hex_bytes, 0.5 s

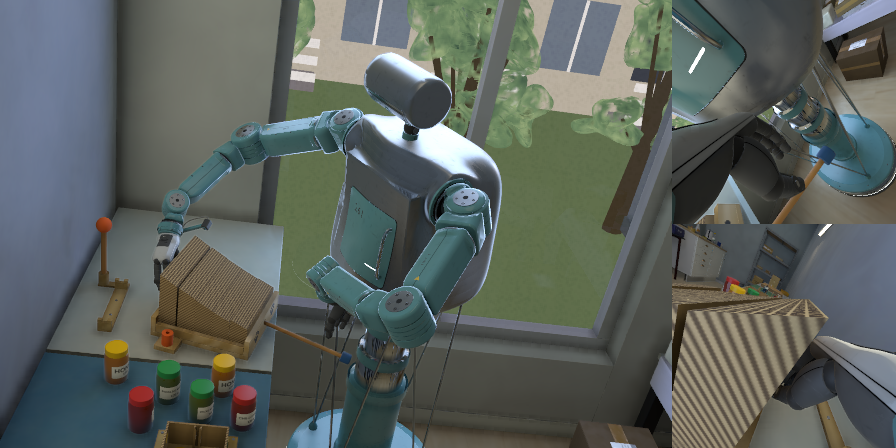R -268 1107 1643, 18 94 -29, -27 -23 -93, 0, tips 15 41 124, 21 51 125, 4 50 125. L 156 1091 1530, -8 100 1, -50 -3 -87, 40, tips 15 -19 125, 21 -74 125, 4 -74 126. Base. Camera 1941, 7 46 88, 99 -14 0

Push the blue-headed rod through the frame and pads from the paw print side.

800800800800800800FFF8008008008008008008008008009D57657D87F67C48FD958800800800800800800800800800800800800
